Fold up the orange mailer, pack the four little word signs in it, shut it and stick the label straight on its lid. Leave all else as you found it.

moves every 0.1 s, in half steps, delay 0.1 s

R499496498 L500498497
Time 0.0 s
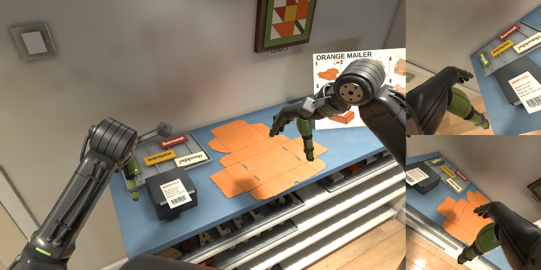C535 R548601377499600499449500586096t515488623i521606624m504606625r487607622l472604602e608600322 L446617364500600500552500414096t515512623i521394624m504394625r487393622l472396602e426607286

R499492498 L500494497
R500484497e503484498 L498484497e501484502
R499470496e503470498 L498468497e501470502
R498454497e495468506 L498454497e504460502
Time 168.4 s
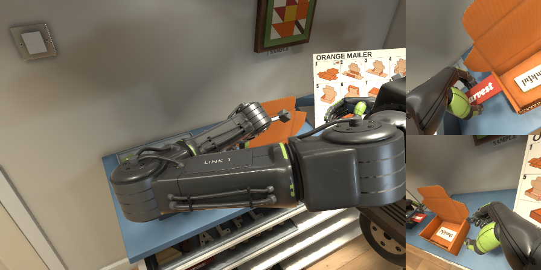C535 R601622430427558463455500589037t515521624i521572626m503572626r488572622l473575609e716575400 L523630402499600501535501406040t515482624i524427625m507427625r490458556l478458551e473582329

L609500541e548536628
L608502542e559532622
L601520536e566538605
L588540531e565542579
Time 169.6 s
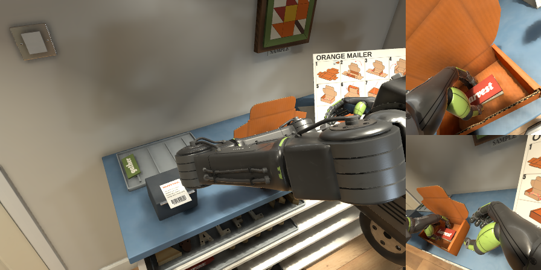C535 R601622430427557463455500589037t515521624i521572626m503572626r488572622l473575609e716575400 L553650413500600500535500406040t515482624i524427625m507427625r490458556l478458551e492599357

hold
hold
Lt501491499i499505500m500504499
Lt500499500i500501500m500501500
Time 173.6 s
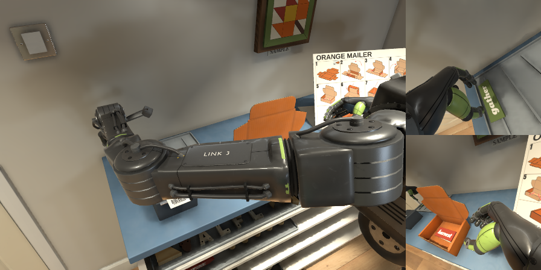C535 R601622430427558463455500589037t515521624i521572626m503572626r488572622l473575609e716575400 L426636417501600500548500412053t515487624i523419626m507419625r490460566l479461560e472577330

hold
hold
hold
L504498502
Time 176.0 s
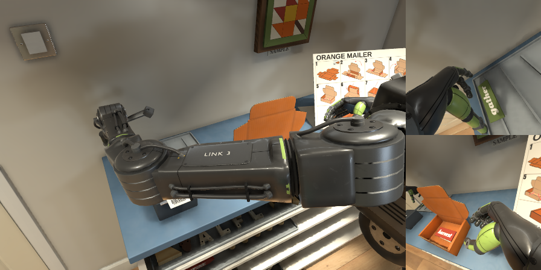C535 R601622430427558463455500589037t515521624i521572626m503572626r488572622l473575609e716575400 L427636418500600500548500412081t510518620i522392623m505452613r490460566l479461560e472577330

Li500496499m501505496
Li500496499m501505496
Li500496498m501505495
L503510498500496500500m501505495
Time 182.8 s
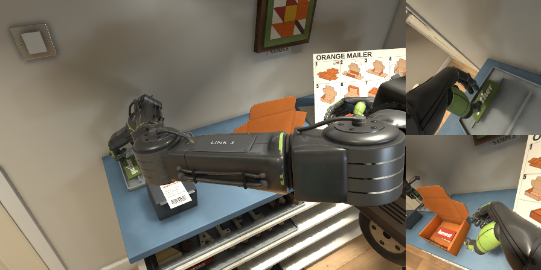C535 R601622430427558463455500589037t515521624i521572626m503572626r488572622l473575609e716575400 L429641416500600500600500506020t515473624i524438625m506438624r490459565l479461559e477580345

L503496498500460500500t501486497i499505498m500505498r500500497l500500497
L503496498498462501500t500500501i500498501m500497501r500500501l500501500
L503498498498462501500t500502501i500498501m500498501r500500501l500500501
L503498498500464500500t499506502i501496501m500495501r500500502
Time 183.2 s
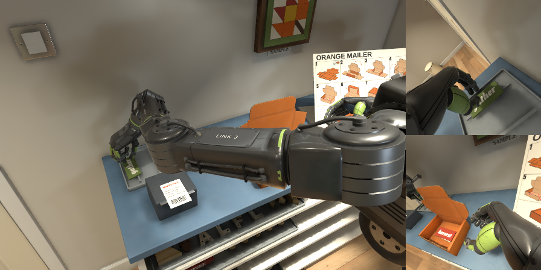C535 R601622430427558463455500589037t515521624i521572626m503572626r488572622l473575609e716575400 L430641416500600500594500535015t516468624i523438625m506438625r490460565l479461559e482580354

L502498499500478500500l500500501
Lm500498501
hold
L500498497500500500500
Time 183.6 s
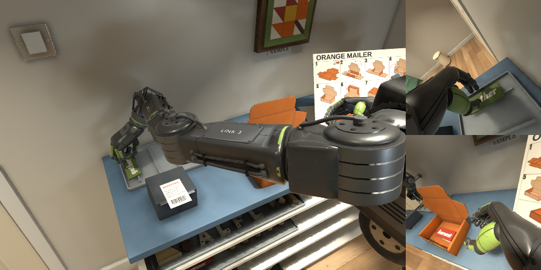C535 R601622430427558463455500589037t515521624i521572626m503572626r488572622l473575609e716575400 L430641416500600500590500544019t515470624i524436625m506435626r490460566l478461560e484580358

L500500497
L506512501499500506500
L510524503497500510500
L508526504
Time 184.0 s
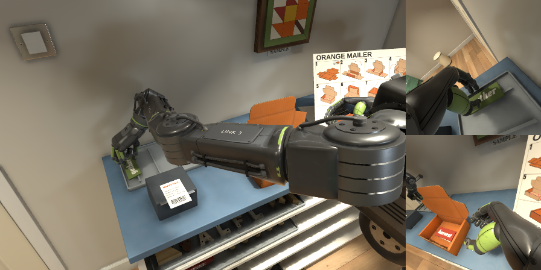C535 R601622430427558463455500589037t515521624i521572626m503572626r488572622l473575609e716575400 L431644416497600499590503544019t515470624i524436625m506435626r490460566l478461560e485582358

L503518500
L502508499498500501500
hold
hold
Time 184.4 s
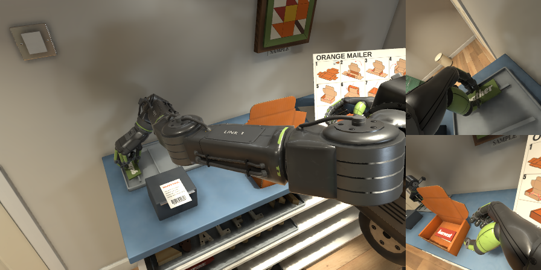C535 R601622430427558463455500589037t515521624i521572626m503572626r488572622l473575609e716575400 L431647417496600498589505544019t515470624i524436625m506435626r490460566l478461560e487583360

hold
hold
L500498497
L500500497
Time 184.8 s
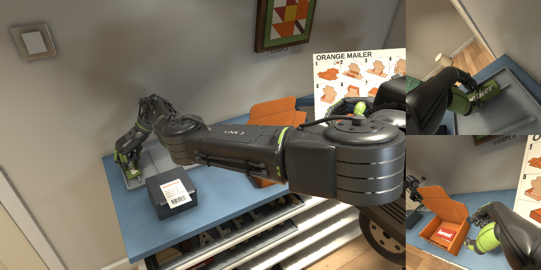C535 R601622430427558463455500589037t515521624i521572626m503572626r488572622l473575609e716575400 L431647417496600498589505544019t515470624i524436625m506435626r490460566l478461560e487583360

hold
L500500497
L500502497
hold
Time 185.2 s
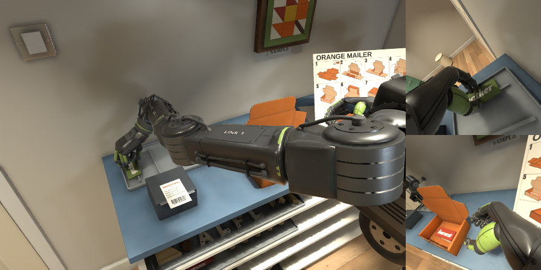C535 R601622430427558463455500589037t515521624i521572626m503572626r488572622l473575609e716575400 L431648416496600497589505544019t515470624i524436625m506435626r490460566l478461560e487584360

hold
L502500499
L503500500
L506500501
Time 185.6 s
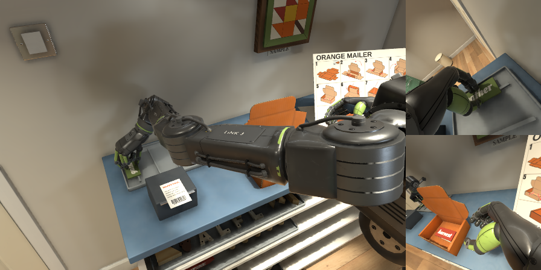C535 R601622430427558463455500589037t515521624i521572626m503572626r488572622l473575609e716575400 L431648416496600497589505544019t515470624i524436625m506435626r490460566l478461560e487584360

L507500503
L507502500
L507502500
L506500501
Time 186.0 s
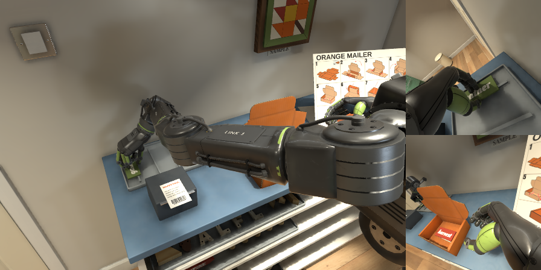C535 R601622430427557463455500589037t515521624i521572626m503572626r488572622l473575609e716575400 L432649417495600498589505544019t515470624i524436625m506435626r490460566l478461560e487584360

L506500501
L506500501
L506500501
L506500501
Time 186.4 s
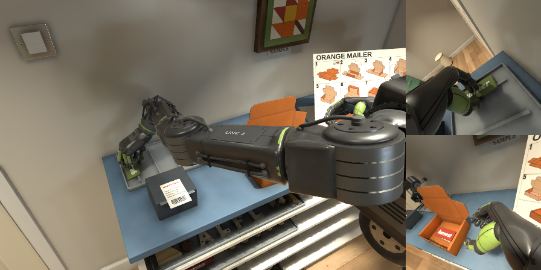C535 R601622430427558463455500589037t515521624i521572626m503572626r488572622l473575609e716575400 L433649418495600497589505544020t515470624i524436625m506434626r490460566l478461560e488584361

L504502499m500502499
hold
Lm500503499
hold
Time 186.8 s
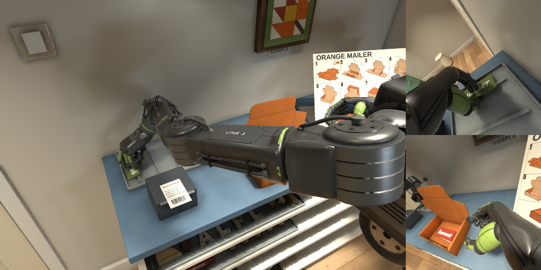C535 R601622430427558463455500589037t515521624i521572626m503572626r488572622l473575609e716575400 L434649418495600497589506544020t515470624i524436625m506435625r490460566l478461560e488585361

L503500500
L506500501m500503500
L506500501
L508500501
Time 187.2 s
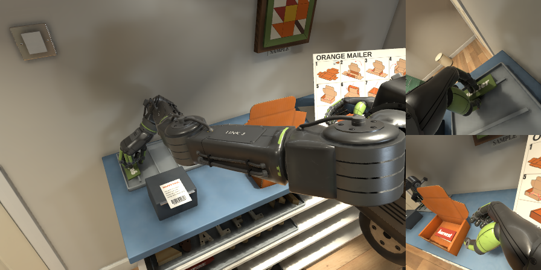C535 R601622430427558463455500589037t515521624i521572626m503572626r488572622l473575609e716575400 L434649418495600497589506545020t515470624i524436625m506435625r490460566l478461560e488585361

hold
L508502501
L508502501
L510502503
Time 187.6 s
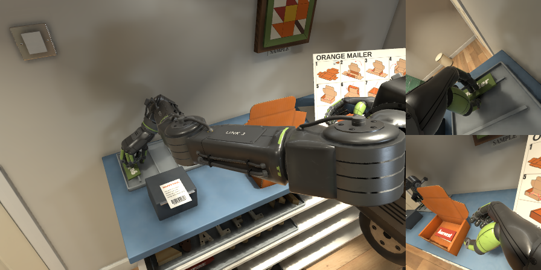C535 R601622430427558463455500589037t515521624i521572626m503572626r488572622l473575609e716575400 L435648419495600497589506544020t515470624i524436625m506435625r490460566l478461560e488585361

L510502503m500503499
L507500503
L506500501
L506500501m500498500
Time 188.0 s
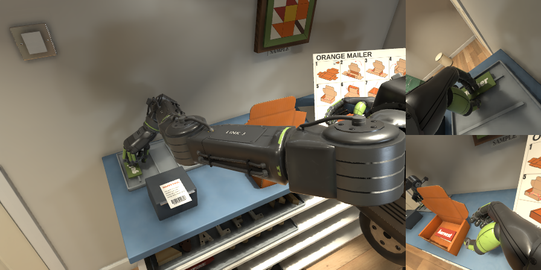C535 R601622430427557463455500589037t515521624i521572626m503572626r488572622l473575609e716575400 L437648419495600497589506544019t515470624i524435625m506438624r490460566l478461560e488585361

L506500501m500498501
L504500499
hold
hold
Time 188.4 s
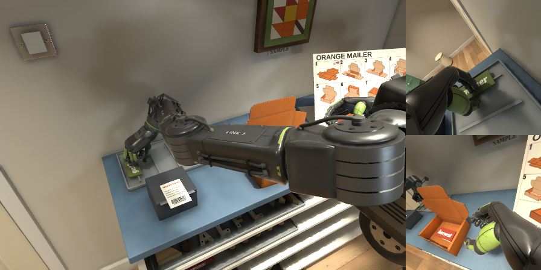C535 R601622430427557463455500589037t515521624i521572626m503572626r488572622l473575609e716575400 L437648420495600498589505544020t515470624i524436625m506436625r490460566l478461560e488585362

Li499501501
Lm500499500
hold
hold
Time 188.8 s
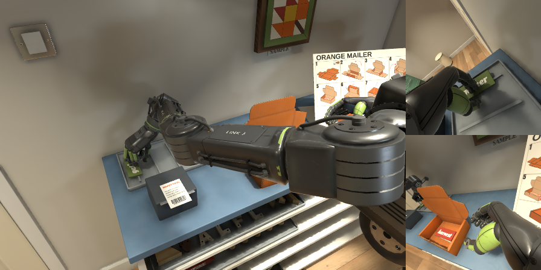C535 R601622430427557463455500589037t515521624i521572626m503572626r488572622l473575609e716575400 L437648420495600498589505544019t515470624i523437626m506436625r490460566l478461560e488585361

Li500499500
hold
hold
Li501499500
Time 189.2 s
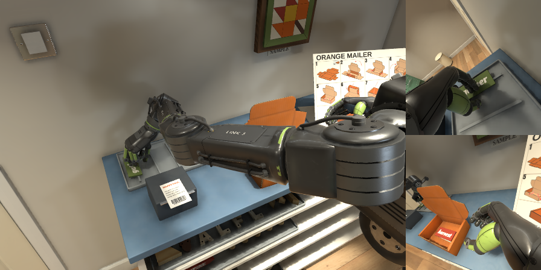C535 R601622430427557463455500589037t515521624i521572626m503572626r488572622l473575609e716575400 L437648420495600498589505544019t515470624i523437626m506435625r490460566l478461560e488585361

L500498497t500506500i501493500m500495500
L500494497502500496500t500517500i501480499m500484500
L498492497505500494500i500478499
L498492497504500495500i500489499
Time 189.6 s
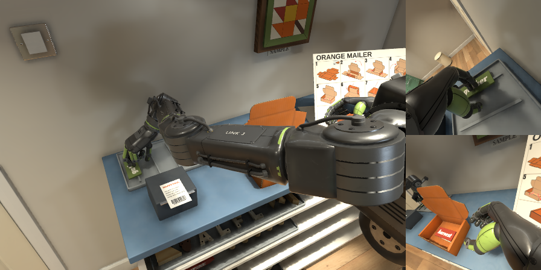C535 R601622430427557463455500589037t515521624i521572626m503572626r488572622l473575609e716575400 L438648420498600499590503545048t515484624i524419625m506422625r490460566l478461560e487584360

Li499500500
L502496499
hold
Li500501500
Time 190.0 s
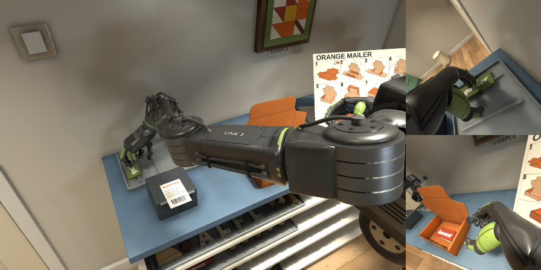C535 R601622430427558463455500589037t515521624i521572626m503572626r488572622l473575609e716575400 L438647420499600499590501544053t515487624i523419625m506419625r490460566l478461560e487584360

hold
hold
hold
L502502499
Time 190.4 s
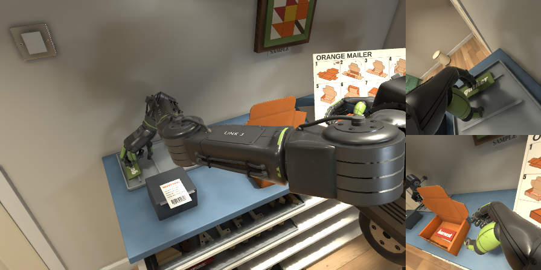C535 R601622430427558463455500589037t515521624i521572626m503572626r488572622l473575609e716575400 L438647420499600500590501544053t515487624i523419625m506419625r490460566l478461560e487584360

L502508499
L502508499
L500506497
hold
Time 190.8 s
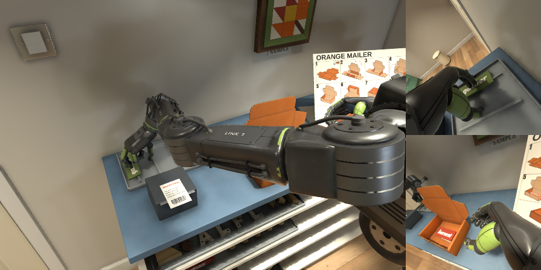C535 R601622430427558463455500589037t515521624i521572626m503572626r488572622l473575609e716575400 L438649420498600499590502544053t515487624i523419625m506419625r490460566l478461560e488585361

hold
hold
hold
Lm500499501
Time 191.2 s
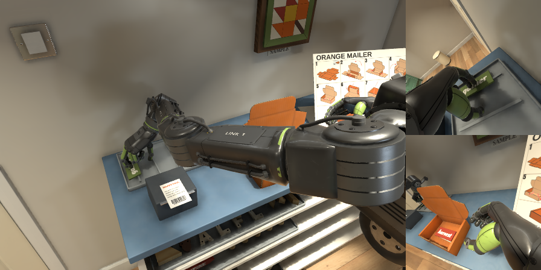C535 R601622430427557463455500589037t515521624i521572626m503572626r488572622l473575609e716575400 L438649420498600499590502544053t515487624i523419625m506419625r490460566l478461560e488585361

L503500498
L504500499
L506502501
L506500501
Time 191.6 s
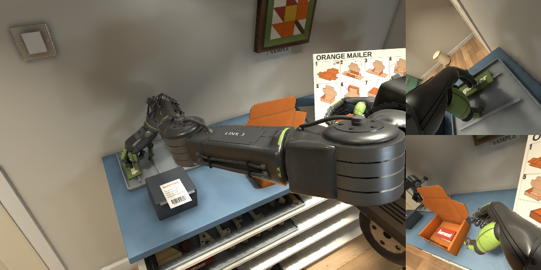C535 R601622430427557463455500589037t515521624i521572626m503572626r488572622l473575609e716575400 L438649420498600499590502544054t515487624i523419625m506417625r490460566l478461560e488585361

L506500501m500502500
L506500501
L508500501m500504500
L508500501m500505500
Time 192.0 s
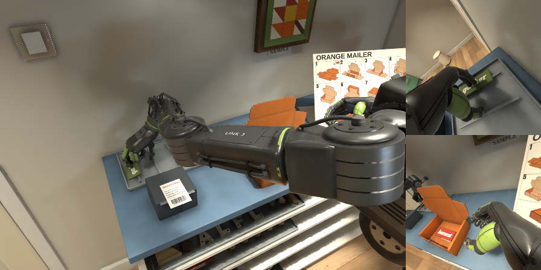C535 R601622430427558463455500589037t515521624i521572626m503572626r488572622l473575609e716575400 L439648420498600499589502545055t515487624i523419625m507416626r490460566l478461560e488585361

hold
Lm499506499
Lm499506499
Lm499506499
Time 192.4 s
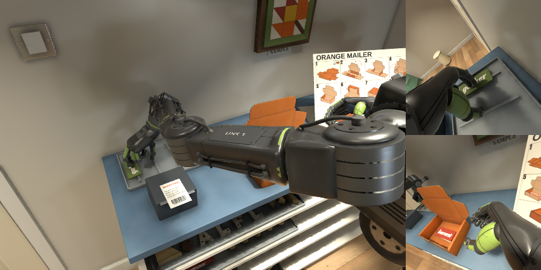C535 R601622430427558463455500589037t515521624i521572626m503572626r488572622l473575609e716575400 L440648421498600499590502544053t515487624i523419625m506420625r490460566l478461560e488585361

Lm500503500
hold
L500498497500500500500
L500494497m500500501
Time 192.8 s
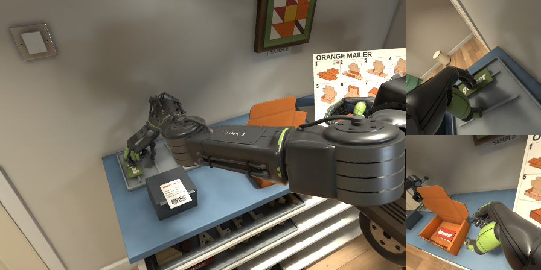C535 R601622430427557463455500589037t515521624i521572626m503572626r488572622l473575609e716575400 L440648421498600499590502544052t515488624i523419625m506422625r490460566l478461560e488585361

L498492497m500499501
L487492492m500498500
L476494487m500498500
L471498484m500498500
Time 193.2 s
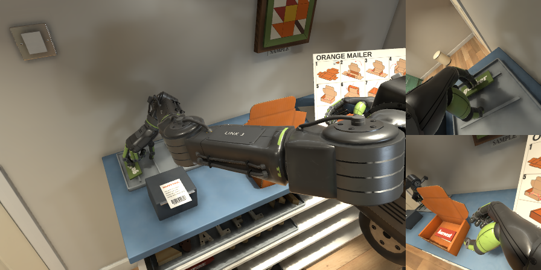C535 R601622430427557463455500589037t515521624i521572626m503572626r488572622l473575609e716575400 L437647420498600499590502545053t515487624i523419625m506421625r490460566l478461560e487584360

L475504486
L483510490
L491510494
L498506497
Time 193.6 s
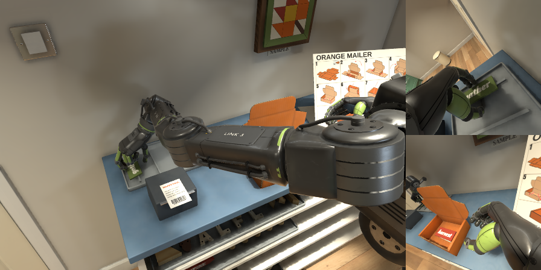C535 R601622430427558463455500589037t515521624i521572626m503572626r488572622l473575609e716575400 L433649418498600499590502544053t515487624i523419625m506419625r490460566l478461560e488585360

hold
hold
hold
L500500497
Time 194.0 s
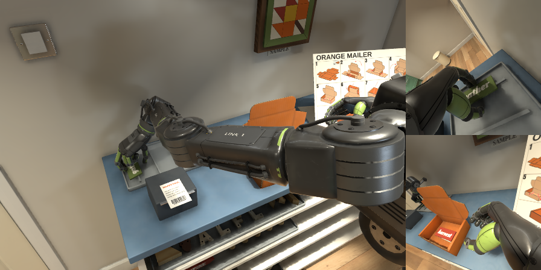C535 R601622430427558463455500589037t515521624i521572626m503572626r488572622l473575609e716575400 L433650418498600499590502544053t515487624i523419625m506419625r490460566l478461560e488585360

L498502497
L499504498
L502502499
L504502499
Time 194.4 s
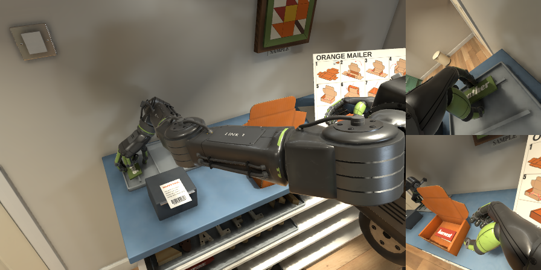C535 R601622430427558463455500589037t515521624i521572626m503572626r488572622l473575609e716575400 L433651418498600499590502544053t515487624i523419625m506419625r490460566l478461560e488585361

L503502498
L503502498
L503502498
Lm501501500
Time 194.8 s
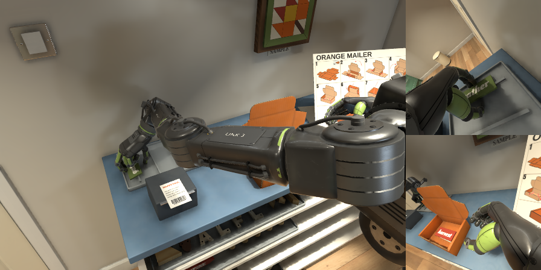C535 R601622430427557463455500589037t515521624i521572626m503572626r488572622l473575609e716575400 L433651418498600499590502544054t515487624i523419625m506418625r490460566l478461560e488586361

L502502499
hold
Lm500501500
hold
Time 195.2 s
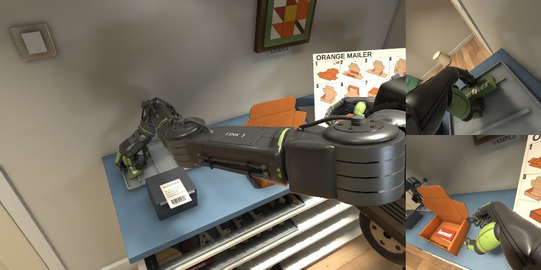C535 R601622430427557463455500589037t515521624i521572626m503572626r488572622l473575609e716575400 L433651418498600499589503545054t515487624i523419625m507418625r490460566l478461560e488586361

Li501500501
Lm500502500
L502500499
L502498499i500501500m499502500
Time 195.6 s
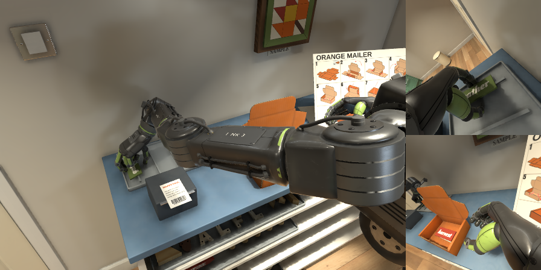C535 R601622430427557463455500589037t515521624i521572626m503572626r488572622l473575609e716575400 L433651418498600499589503545054t515487624i524419626m507419625r490460566l478461560e488586361

L503498500
L504498499
L504498499
L504500499
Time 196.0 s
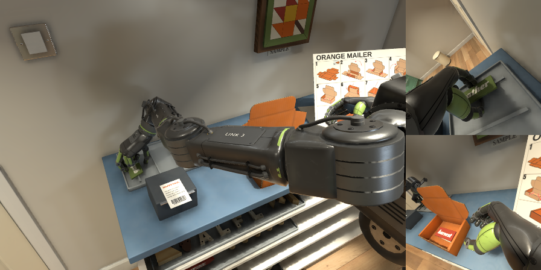C535 R601622430427557463455500589037t515521624i521572626m503572626r488572622l473575609e716575400 L434651418498600499590502544053t515487624i524419626m506420625r490460566l478461560e488586361

hold
Li499500499
hold
hold
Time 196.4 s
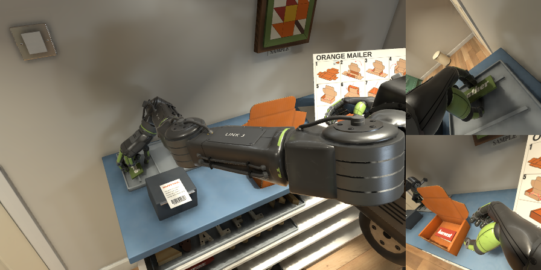C535 R601622430427558463455500589037t515521624i521572626m503572626r488572622l473575609e716575400 L434651418498600499590502544053t515487624i523419625m506420625r490460566l478461560e488586361

L500496497m501500500
L500494497m501500501
L499492498
L499492498
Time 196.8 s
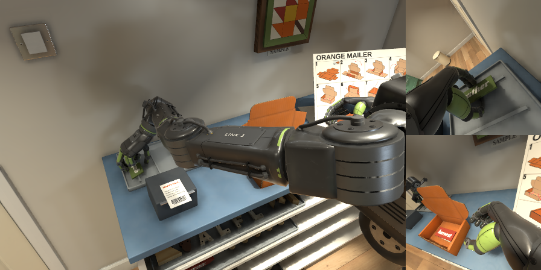C535 R601622430427558463455500589037t515521624i521572626m503572626r488572622l473575609e716575400 L434650418498600499590502544053t515487624i523419625m507420626r490460566l478461560e488585360

L499492498m500500499
L499492496
L499492496
L498492497
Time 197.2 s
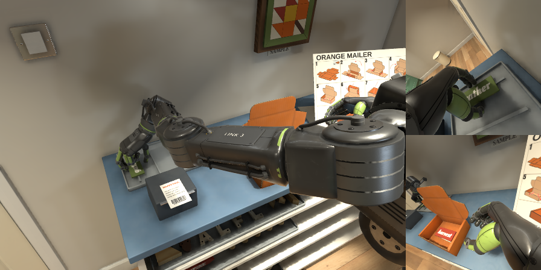C535 R601622430427557463455500589037t515521624i521572626m503572626r488572622l473575609e716575400 L434649418498600499590502544053t515487624i523419625m507420625r490460566l478461560e487585360

hold
L498498497
L498504497
L498508497
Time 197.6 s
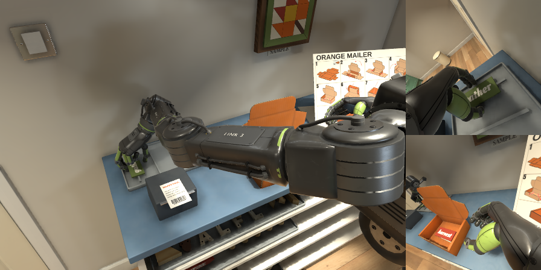C535 R601622430427558463455500589037t515521624i521572626m503572626r488572622l473575609e716575400 L433649418498600499589502545053t515487624i523419625m507420625r490460566l478461560e487585360

L502510499
L502508499
L500504497
hold
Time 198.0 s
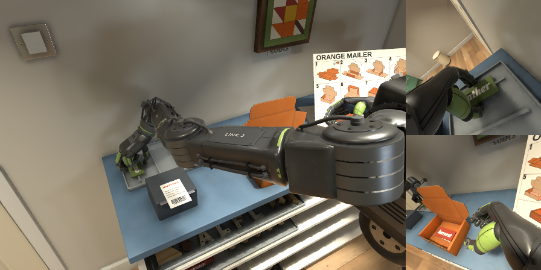C535 R601622430427558463455500589037t515521624i521572626m503572626r488572622l473575609e716575400 L433651418498600499590502544053t515487624i523419625m507420625r490460566l478461560e488586361

hold
L499500498t500494500i500506500m500505500
L498500497t500488500i500512500m500512500
Lt500488500i500511500m500511500
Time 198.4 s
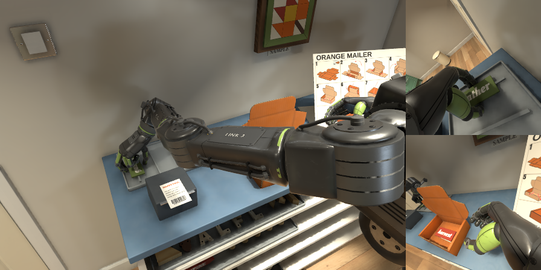C535 R601622430427558463455500589037t515521624i521572626m503572626r488572622l473575609e716575400 L433651418498600499590502544043t515483624i523425625m507425625r490460566l478461560e488586361

Lt500498500i500499500m499499500
Lt501491498i500500499m499500498r500500498l501500498
Lt501484497i499504499m499504498r500500497
Lt501484497i499507499m500507498r500500497l501500497
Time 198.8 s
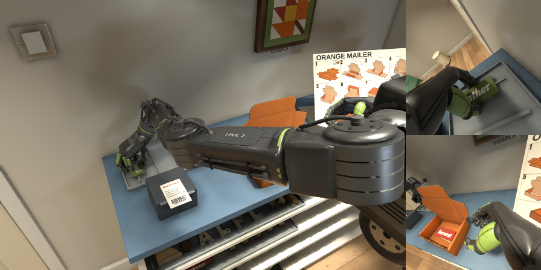C535 R601622430427558463455500589037t515521624i521572626m503572626r488572622l473575609e716575400 L433651417498600499590502544041t515480624i523424625m506424625r490460564l479461558e488586361

Lt501484497i499510499m500510498r500500497
L500492497i500511499r500500497l501500497
L500480497r500500497
L504454499r500500497l500500498
